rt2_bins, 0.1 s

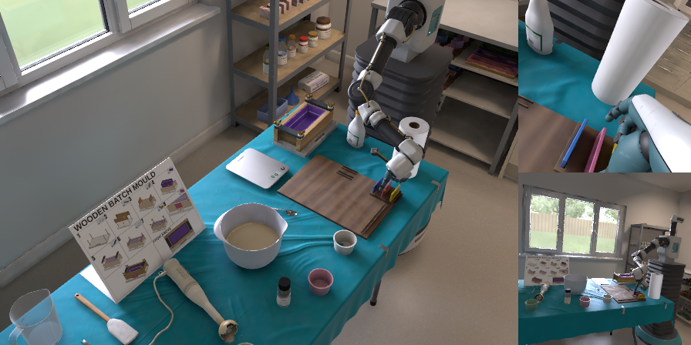R 235 -517 77, -26 -1 -97, -4 100 0, 54, tips 15 0 124, 15 94 125, 6 43 74, -10 40 66, -22 39 59. Base. Camera 805 -1940 1434, -48 56 -67, 76 65 0

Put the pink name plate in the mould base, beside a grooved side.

0 128 128 124 128 128 128 111 128 128 128 128 128 128 128 128 128 128 128 128 128 128 128 128 128 128
